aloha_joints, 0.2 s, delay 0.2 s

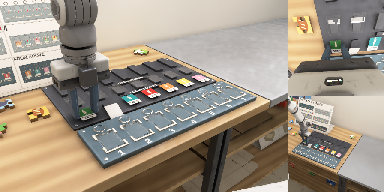R joints -24 40 112 0 28 2, 514 198 10, 0 0 -100, 36 -93 0, 34. Torso joints 483. Camera 0 197 317, 85 -23 -47, -24 -97 2
[-0.411, 0.698, 1.947, -0.003, 0.497, 0.041, 0.31, 0.483]

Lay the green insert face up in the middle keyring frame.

[-0.409, 0.677, 1.954, -0.003, 0.511, 0.039, 0.30, 0.483]
